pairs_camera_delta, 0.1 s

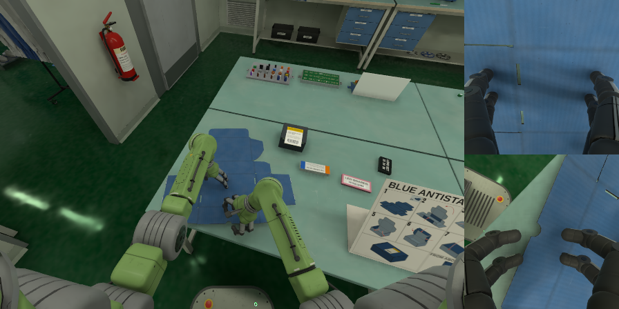R 1 245 768, -41 54 74, -42 -83 37, 48, tips 18 -32 131, 18 32 131, -18 32 131, -18 -33 131. L -99 124 873, 0 61 79, 100 -1 1, 126, tips 19 74 147, 18 -74 147, -18 -74 147, -18 74 146. Base. Head 0 52. Camera 1606, 0 -62 -78

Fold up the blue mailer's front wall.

R: position x=+1 y=-12 z=-3 rotation rx=+4.2 ry=-0.7 rz=+2.3 grip=-1 thumb thumb_x=+0 thumb_y=+0 thumb_z=+0 index index_x=+0 index_y=+0 index_z=+0 middle middle_x=+0 middle_y=+0 middle_z=+0 ring ring_x=+0 ring_y=+6 ring_z=-3 | L: position x=+0 y=+9 z=+7 rotation rx=-0.6 ry=+0.0 rz=+0.2 thumb thumb_x=+1 thumb_y=+1 thumb_z=+0 index index_x=+0 index_y=+4 index_z=+2 middle middle_x=+0 middle_y=+9 middle_z=+3 ring ring_x=+0 ring_y=-6 ring_z=+2 | base forward=+0 left=+0 turn_left=+0.0 | head pan=+0.1 tilt=+0.0
